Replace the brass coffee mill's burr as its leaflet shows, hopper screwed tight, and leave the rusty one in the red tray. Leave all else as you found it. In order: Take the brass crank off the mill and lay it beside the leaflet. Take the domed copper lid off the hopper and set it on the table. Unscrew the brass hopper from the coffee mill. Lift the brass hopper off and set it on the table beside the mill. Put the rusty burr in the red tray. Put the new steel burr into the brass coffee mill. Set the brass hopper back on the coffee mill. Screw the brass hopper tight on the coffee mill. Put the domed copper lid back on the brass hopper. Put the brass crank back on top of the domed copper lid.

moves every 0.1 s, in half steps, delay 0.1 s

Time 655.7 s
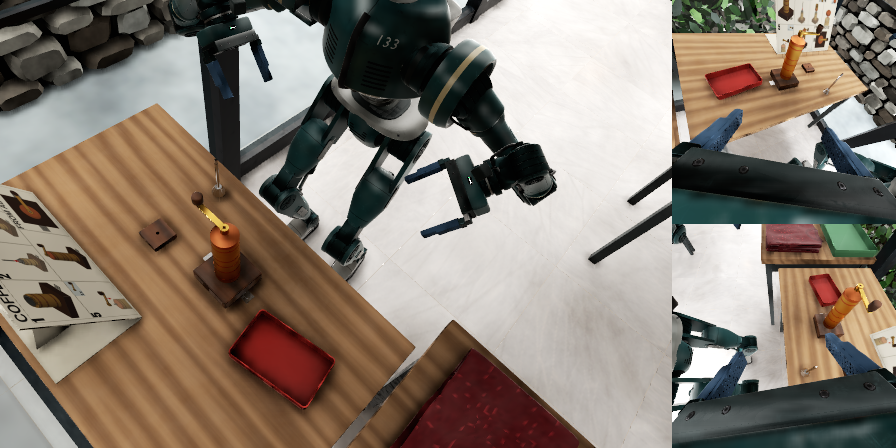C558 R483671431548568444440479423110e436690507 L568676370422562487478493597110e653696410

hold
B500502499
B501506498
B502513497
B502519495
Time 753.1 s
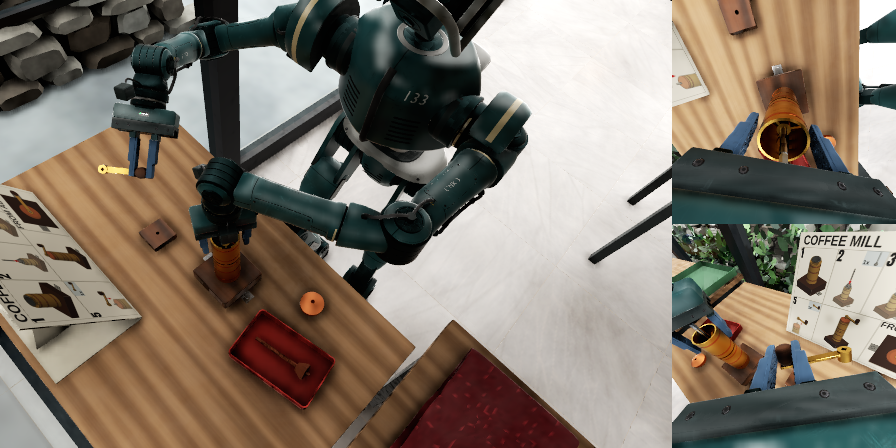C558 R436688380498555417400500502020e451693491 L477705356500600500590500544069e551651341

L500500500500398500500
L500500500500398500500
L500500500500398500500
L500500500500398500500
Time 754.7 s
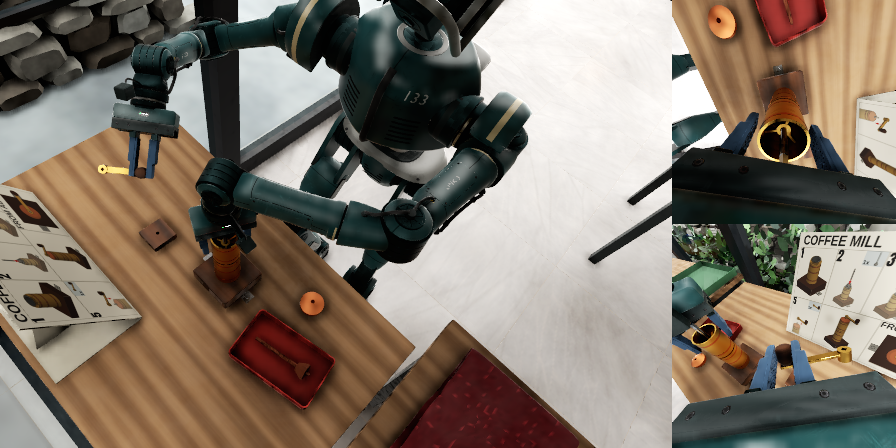C558 R436688380498555417400500502020e451693491 L477705356500600500412500453069e551649341

L500500500500426500500
L500498500500456500500
L500498500500480500500
hold
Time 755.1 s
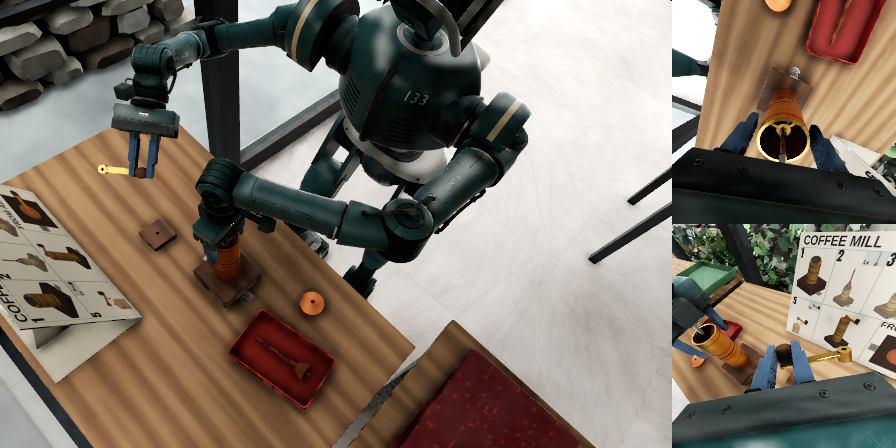C558 R436688380498555417400500502020e451693491 L477705356500600500450500413069e551649341

hold
L500500500500502500460
L500500500500500500460
L500500500500500500460
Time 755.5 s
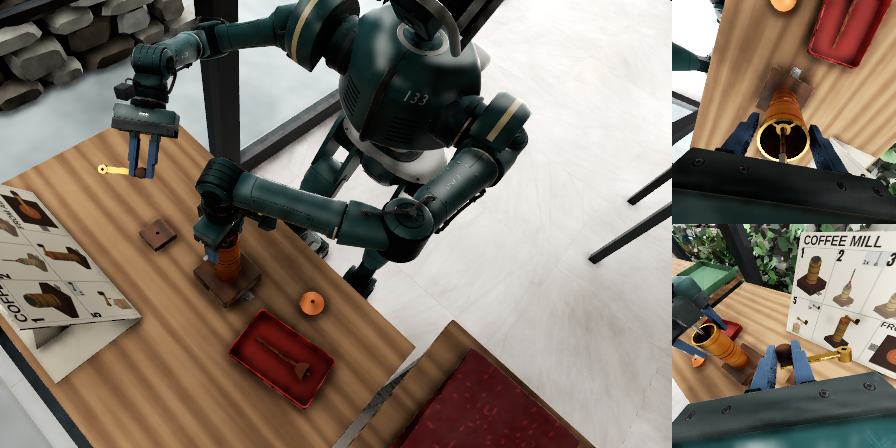C558 R436688380498555417400500502020e451693491 L477705356500600500452500412063e551649341

L500500500500500500460
L500500500500504500490
L500502500500516500490
L500502500500536500490
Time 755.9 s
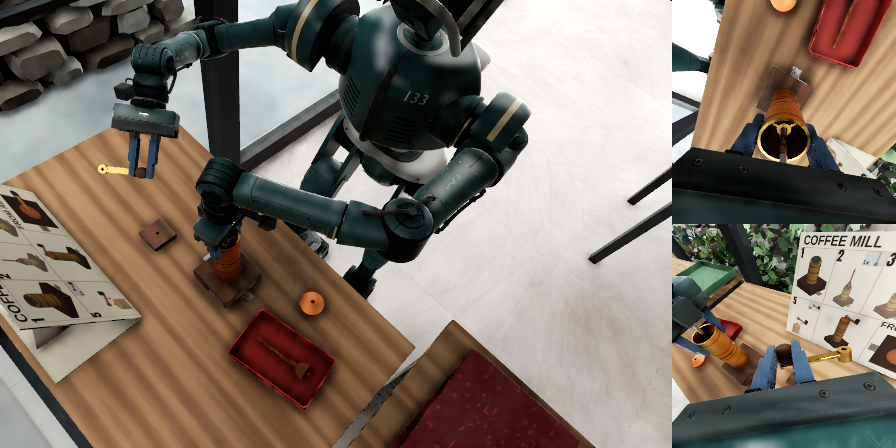C558 R436688380498555417400500502020e451693491 L477705356500600500451500413054e551649341

L500502500500566500500
L500502500500590500500
L500502500500600500500
L500502500500602500500
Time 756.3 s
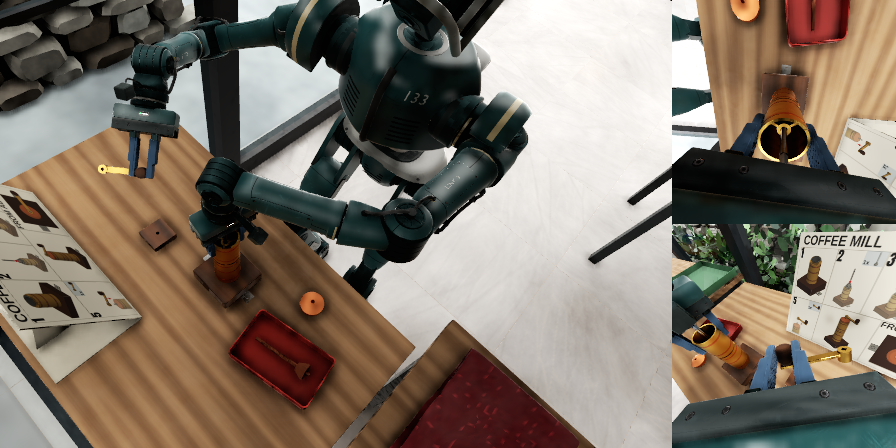C558 R436688380498555417400500502020e451693491 L477705356500600500417500444054e551649341

L500502500500602500500
L500502500500602500500
L500502500500604500500
L500502500500604500500
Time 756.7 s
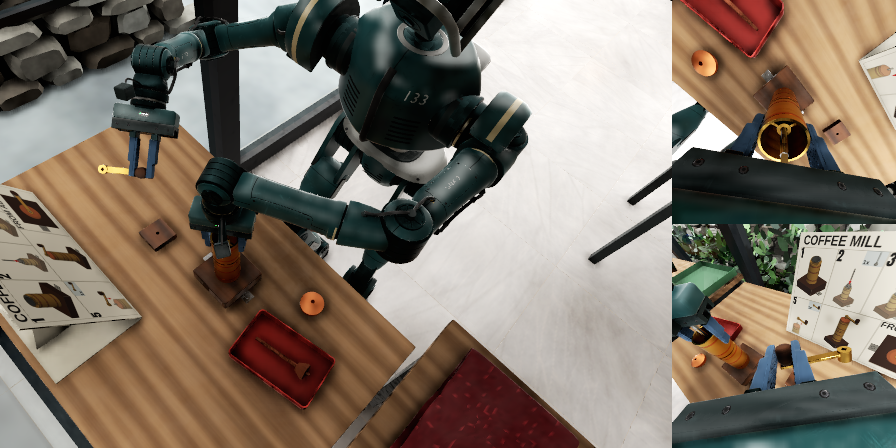C558 R436688380498555417400500502020e451693491 L477705356500600500402500520054e551650341

L500502500500602500500
L500502500500602500500
L500502500500602500500
L500500500500604500500
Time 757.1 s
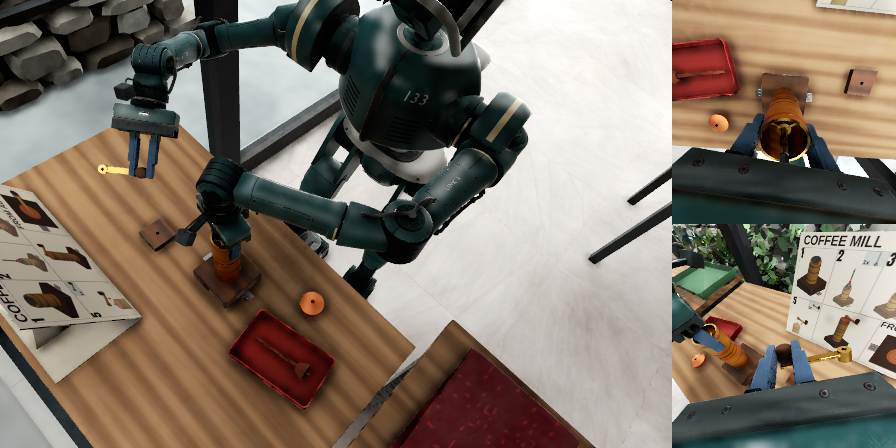C558 R436688380498555417400500502020e451693491 L477705356499600500445500584054e551650341

L501500499500604500500
L501500499500602500500
L501500499500602500500
L501500499500602500500
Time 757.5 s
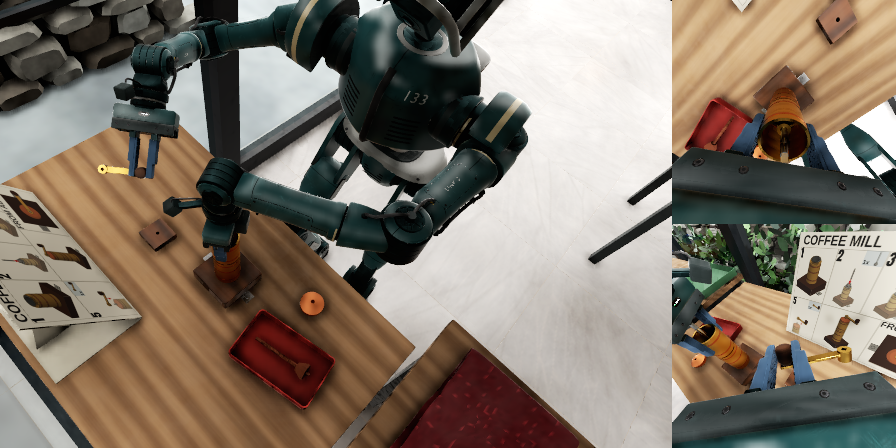C558 R436688380498555417400500502020e451693491 L477705356499600500521500598054e551650341

L501500499499602499500
L501500499499604499500
L501500499499604499500
L501500499499602499500
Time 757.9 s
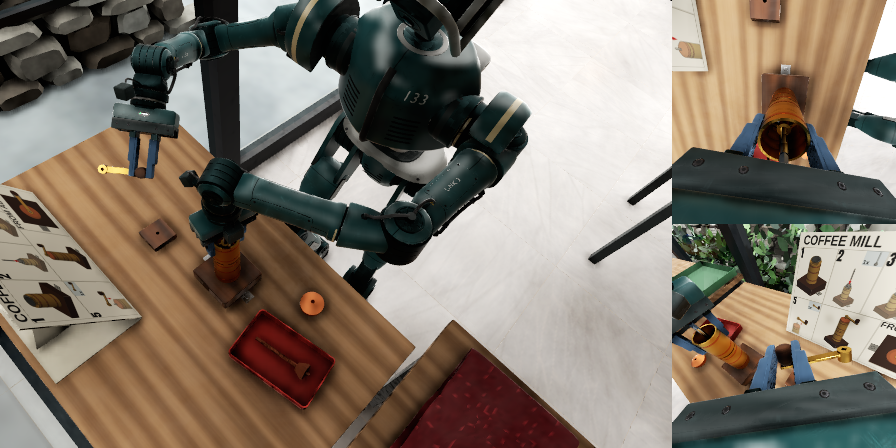C558 R436688380498555417400500502020e451693491 L477705356499600501585500553054e551651341

L501500499499602499500
L501500499499604499500
L501500499500604500500
L501500499500602500500
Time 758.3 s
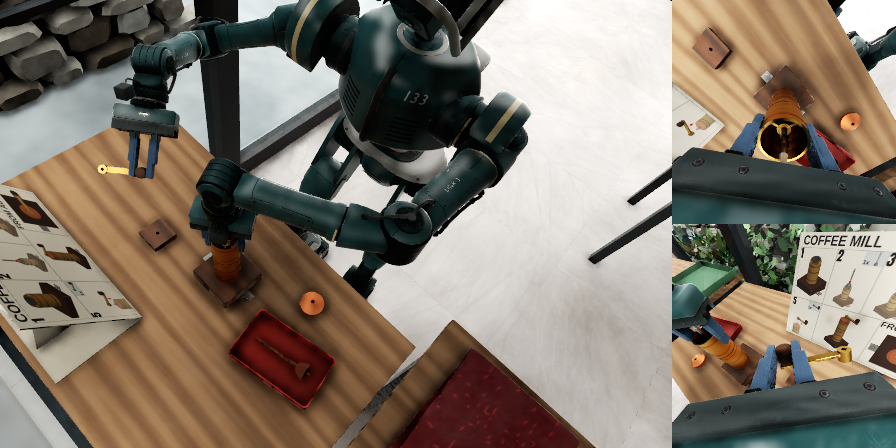C558 R436688380498555417400500502020e451693491 L477705356500600501597501477054e551651341

L501500499499602501500
L500500500499602501500
L500500500499602501500
L500500500499598501500
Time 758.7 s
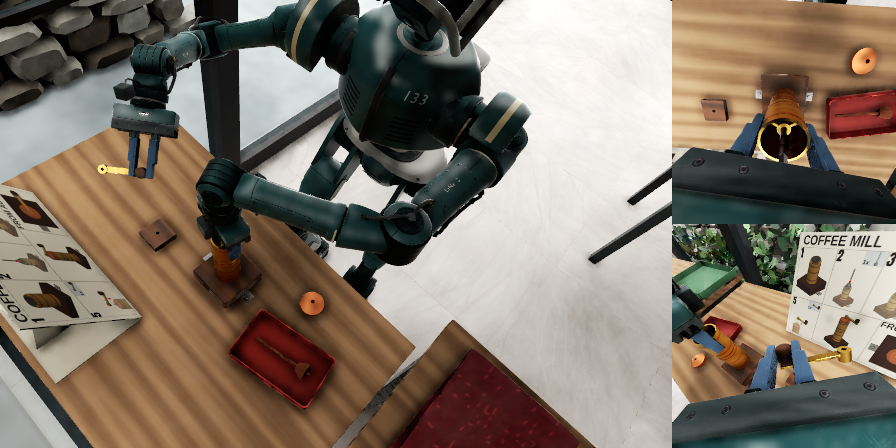C558 R436688380498555417400500502020e451693491 L477705356500600501552501415054e551651341

L500500500499572501500
L500500500499544501500
L500500500499520501500
hold
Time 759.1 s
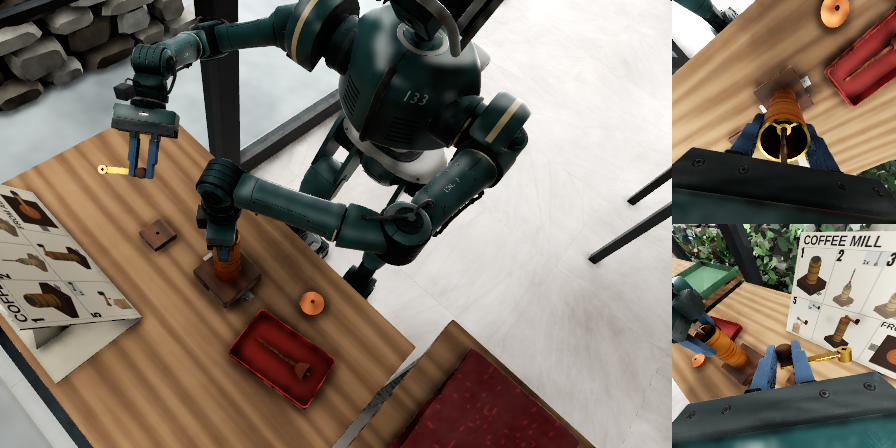C558 R436688380498555417400500502020e451693491 L477705356500600501499501400054e551651341

hold
L500500500500500500515
hold
hold
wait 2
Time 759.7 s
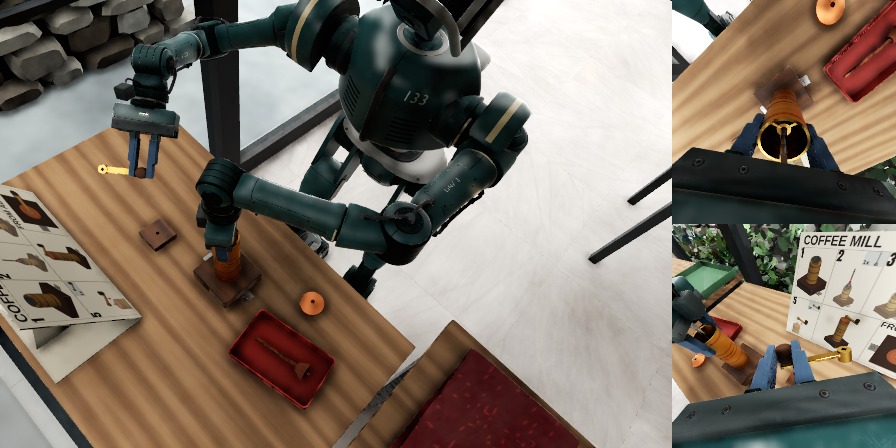C558 R436688380498555417400500502020e451693491 L477705356500600501497501400054e551651341

hold
L500500500499498501500
L500500500499484501500
L499500499500464500500
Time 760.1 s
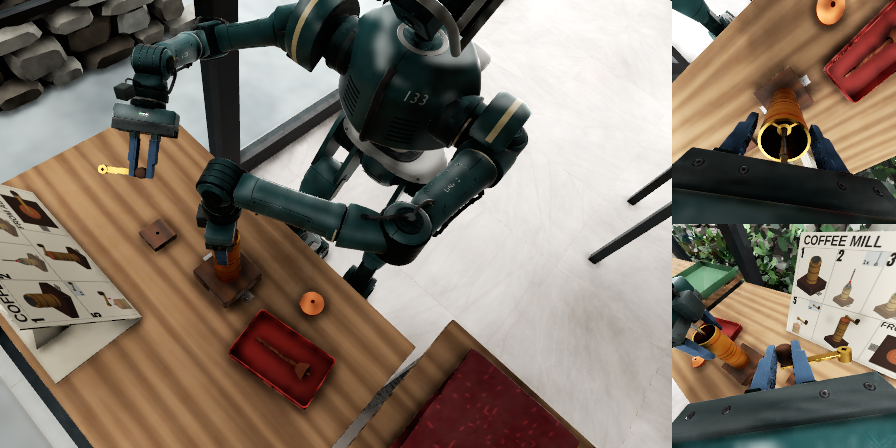C558 R436688380498555417400500502020e451693491 L477705356500600500498500400069e551651341

L499500499500436500500
L500500500500410500500
L500500500500400500500
L500500500500396500500
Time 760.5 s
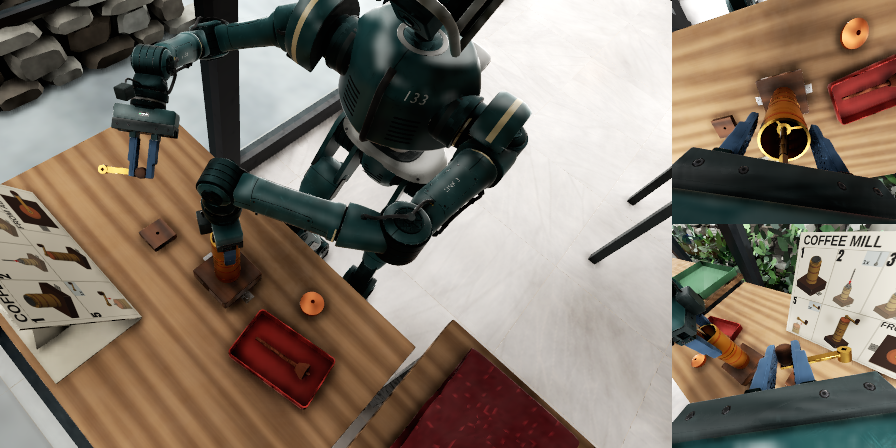C558 R436688380498555417400500502020e451693491 L477705356500600500543500410069e551651341

L500500500500396500500
L500500500501398501500
L500500500501398501500
L501500501500396500500
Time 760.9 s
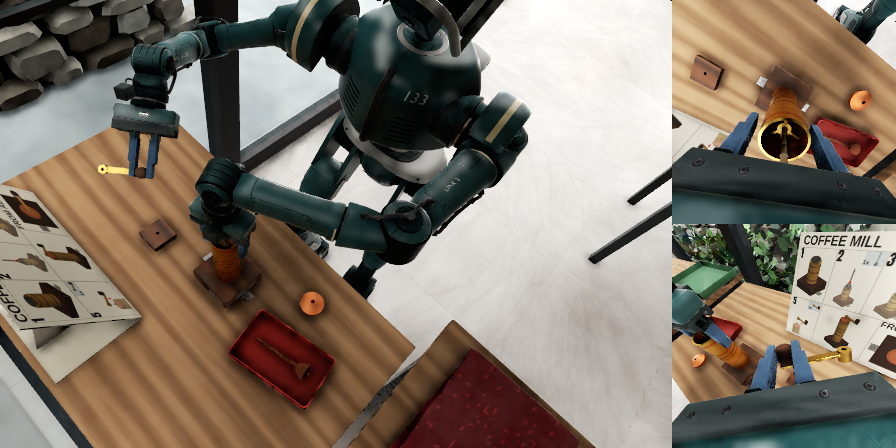C558 R436688380498555417400500502020e451693491 L477705356500600500595500467069e551651341

L501500501500396500500
L500500500500398500500
L501500499500398500500
L500500500500398500500
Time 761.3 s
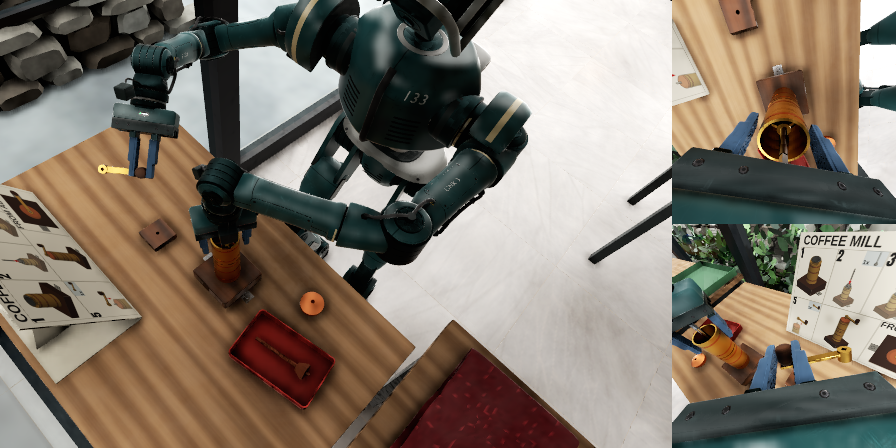C558 R436688380498555417400500502020e451693491 L477705356500600500589500545069e551651341

L500500500500398500500
L500500500500398500500
L500500500500396500500
L500500500500396500500
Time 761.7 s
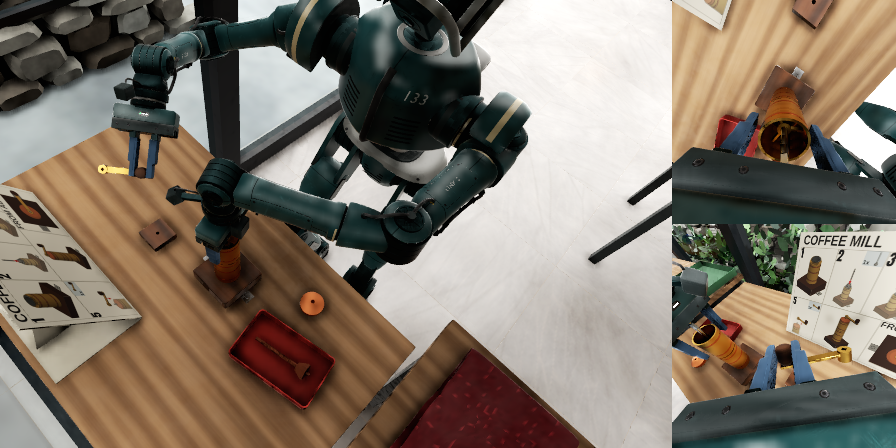C558 R436688380498555417400500502020e451693491 L477705356500600500531500595069e551650341

L500500500500398500500
L500500500500398500500
L500500500500396500500
L500500500500396500500
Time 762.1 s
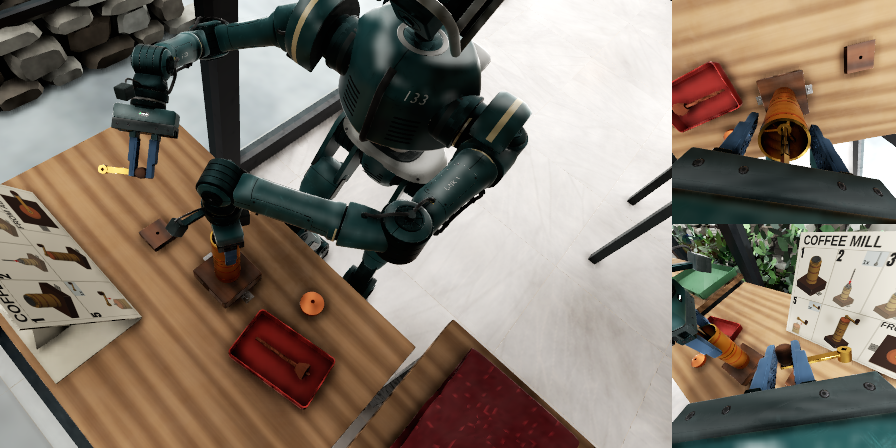C558 R436688380498555417400500502020e451693491 L477705356500600501454499589069e551650341

L500500500500398500500
L500500500500398500500
L500500500500398500500
L500500500500398500500
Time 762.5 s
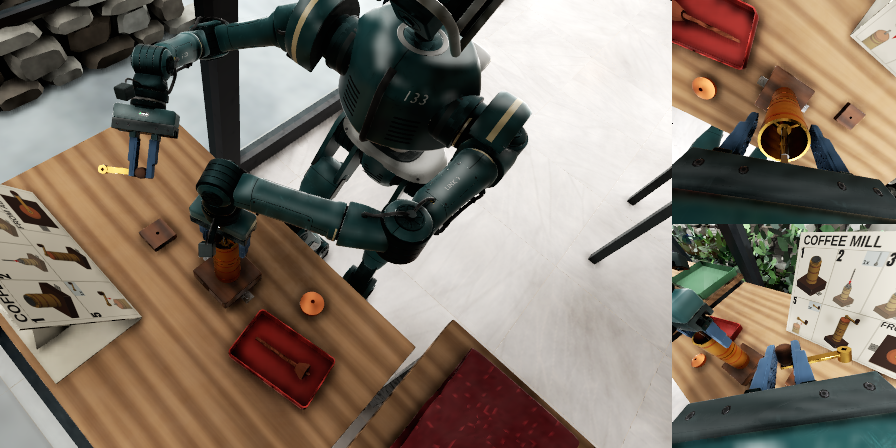C558 R436688380498555417400500502020e451693491 L477705356500600501404499529069e551650341

L500500500500396500500
L500500500500398500500e501508499
L500500500500398500500
L500500500500402500500
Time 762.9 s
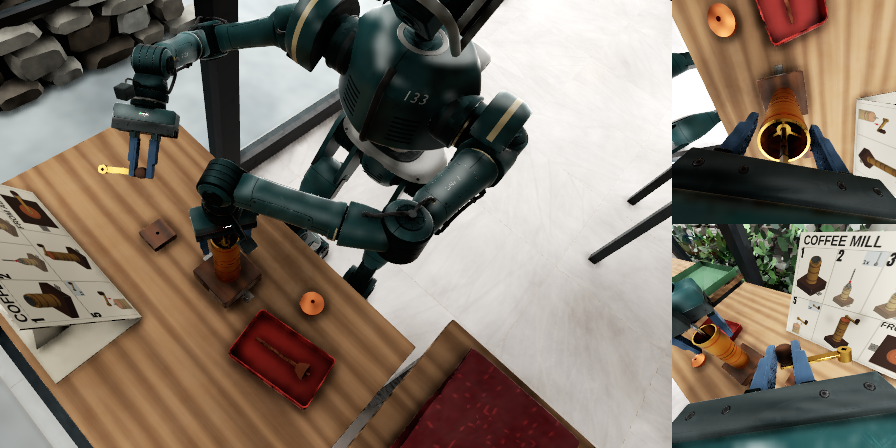C558 R436688380498555417400500502020e451692491 L477705356499600501412500453069e551650341

L500500500500428500500
L500500500500458500500
L500500500500480500500
hold
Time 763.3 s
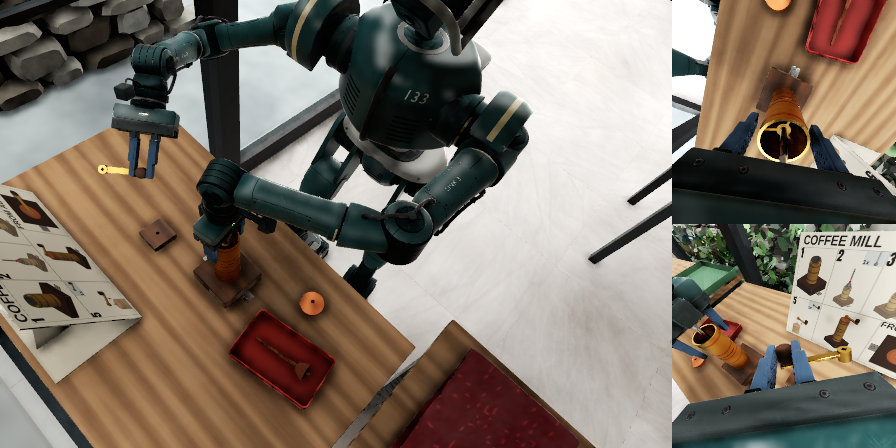C558 R436688380498555417400500502020e451692491 L477705356499600500450500413069e551650341

hold
L500500500500500500460
L500500500500500500460
L500500500500500500460
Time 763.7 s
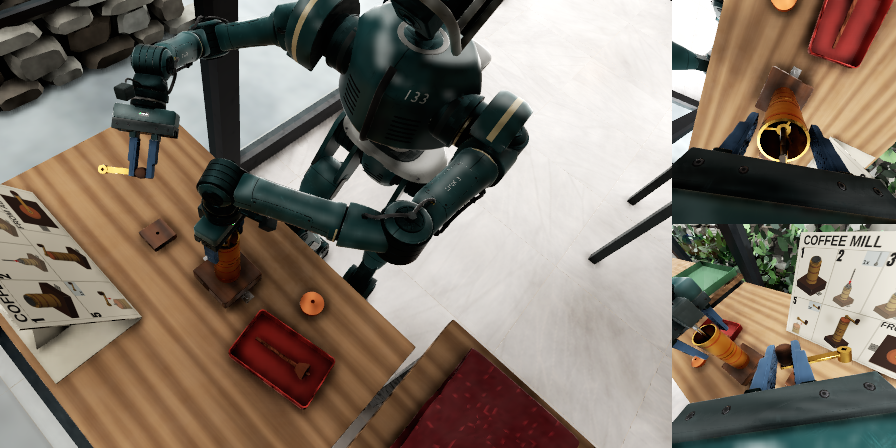C558 R436688380498555417400500502020e451692491 L477705356499600500453500412066e551650341

L500500500500500500460
L500500500500500500490
L500500500500500500490
L500500500500504500490
L500500500500518500500
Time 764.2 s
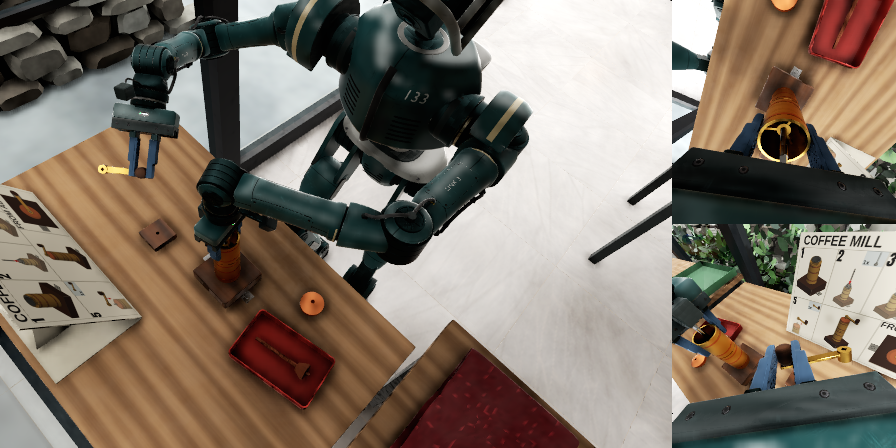C558 R436688380498555417400500502020e451692491 L477705356499600500453500412055e551650341

L500500500500536500500
L500500500500564500500
L500500500500590500500
L500500500500600500500
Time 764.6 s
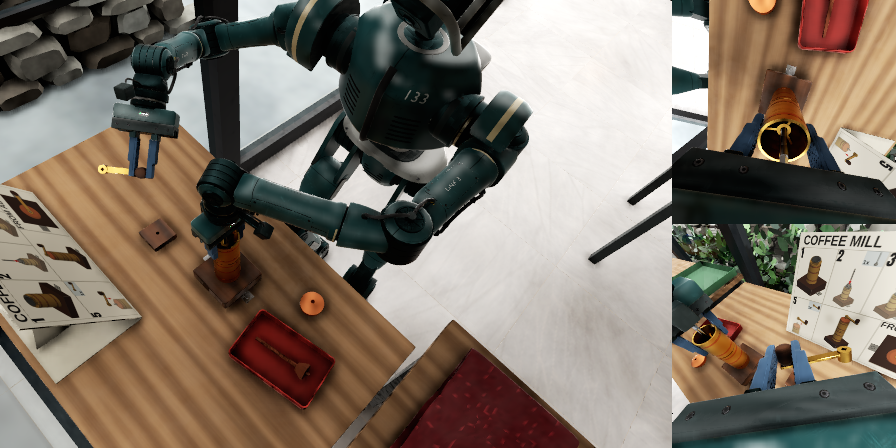C558 R436688380498555417400500502020e451692491 L477705356499600501429500429055e551650341

L500500500500602500500
L500500500500602500500
L500500500500604500500
L500500500500604500500
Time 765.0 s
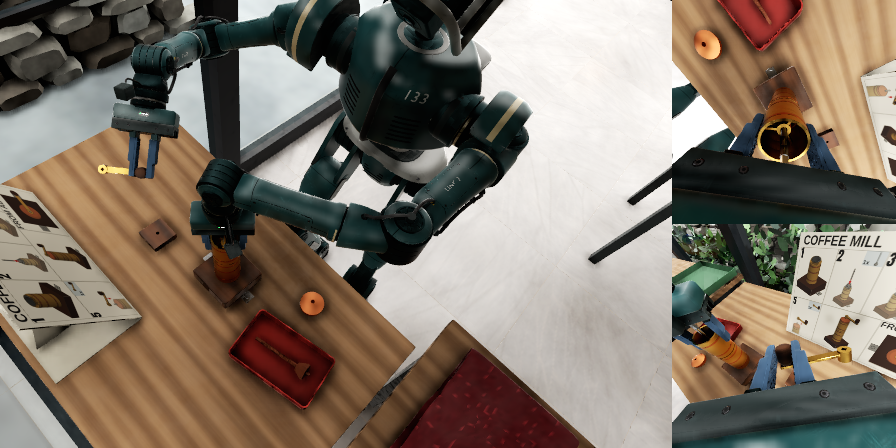C558 R436688380498555417400500502020e451692491 L477705356499600501400499499055e551651341

L500500500500602500500
L500500500500602500500
L500500500500604500500
L500500500500604500500
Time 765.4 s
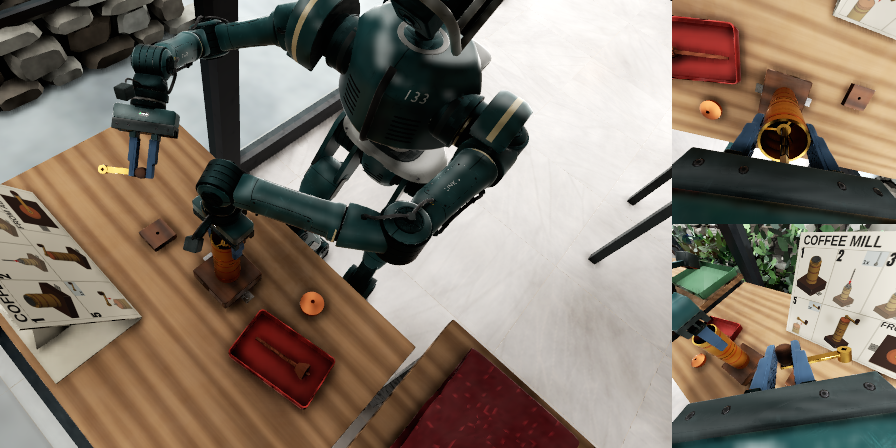C558 R436688380498555417400500502020e451692491 L477706356500600501430499571055e551651341

L501500499500602500500
L501500499500602500500
L501500499500604500500
L501500499500604500500
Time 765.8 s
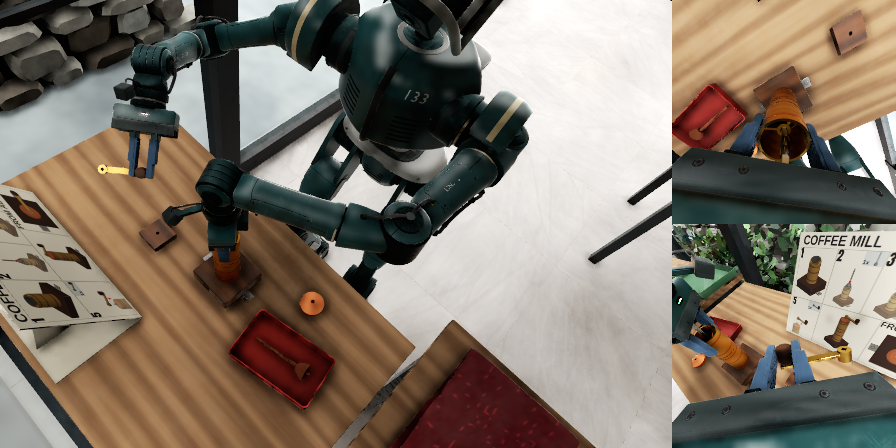C558 R436688380498555417400500502020e451692491 L477706356500600501501499600055e551651341

L501500499500604500500
L501500499500602500500
L501500499500602500500
L501500499500604500500
